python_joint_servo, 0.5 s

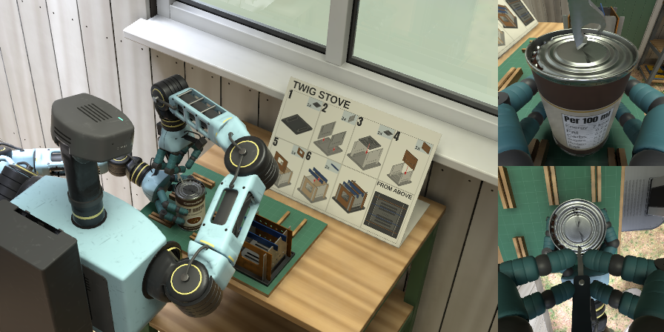R joints 116 -1 -98 76 -62 94 79, 413 64 166, -4 -11 -99, -100 6 3, 4, tips 19 -11 106, 19 9 105, -19 15 108, -19 -13 108. L joints 37 60 -57 115 -49 39 -166, 414 38 66, 7 -96 -25, -100 -7 0, 64, tips 18 40 131, 19 -40 131, -19 -41 132, -19 42 131. Torso joints 581. Base. Camera -690 -845 1415, 64 41 -65, 56 -83 2
right.servo_j([2.022, -0.026, -1.719, 1.332, -1.089, 1.646, 1.371])
right.gripper.move(0.004)
right.move_thumb(0.019, -0.011, 0.106)
right.move_index(0.019, 0.009, 0.105)
right.move_middle(-0.019, 0.015, 0.108)
right.move_ring(-0.019, -0.013, 0.108)
left.servo_j([0.646, 1.039, -0.987, 2.010, -0.847, 0.677, -2.889])
left.gripper.move(0.064)
left.move_thumb(0.018, 0.040, 0.131)
left.move_index(0.019, -0.040, 0.131)
left.move_middle(-0.019, -0.041, 0.132)
left.move_ring(-0.019, 0.042, 0.131)
torso.move(0.581)
base.move(0.000, 0.000, 0.000)

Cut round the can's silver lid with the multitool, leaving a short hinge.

right.servo_j([2.033, -0.025, -1.714, 1.332, -1.082, 1.646, 1.362])
right.move_index(0.019, 0.009, 0.104)
right.move_middle(-0.019, 0.009, 0.104)
right.move_ring(-0.019, -0.007, 0.103)
left.servo_j([0.642, 1.037, -0.988, 2.006, -0.846, 0.676, -2.895])
left.gripper.move(0.049)
left.move_thumb(0.018, 0.028, 0.130)
left.move_index(0.020, -0.023, 0.129)
left.move_middle(-0.018, -0.025, 0.130)
left.move_ring(-0.018, 0.025, 0.130)
